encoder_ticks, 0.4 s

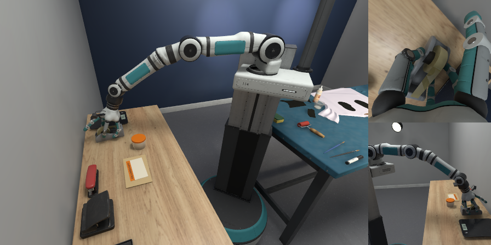R joints 63 85 40 14 35 77, 452 -699 997, 28 -25 -93, -85 -51 -12, 72, tips 0 -30 152, 95 -31 142, 23 35 154, -31 53 150, -47 -14 149. Torso joints 970. Camera 1040 20 1595, -78 -34 -53, -41 91 3
2766,3012,2505,2202,2444,2928,72,0,-30,152,95,-31,142,23,35,154,-31,53,150,-47,-14,149,970

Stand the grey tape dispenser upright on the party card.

2750,2929,2594,2213,2447,2903,57,0,-8,144,95,-31,142,15,19,149,-24,29,147,-31,-3,144,971
